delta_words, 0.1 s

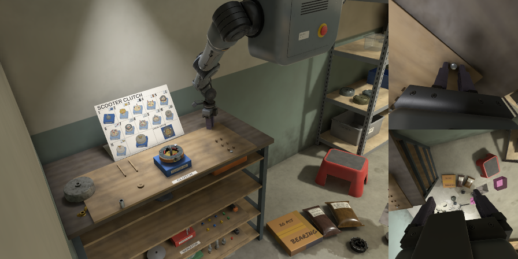R 498 519 1787, 0 100 0, 84 0 54, 94. L 33 873 1528, 0 100 0, 46 0 89, 26. Base. Camera 899, -3 50 86, 100 7 0

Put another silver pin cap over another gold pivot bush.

R right 0 L right 0 tipaway 0 close 26 B500500500
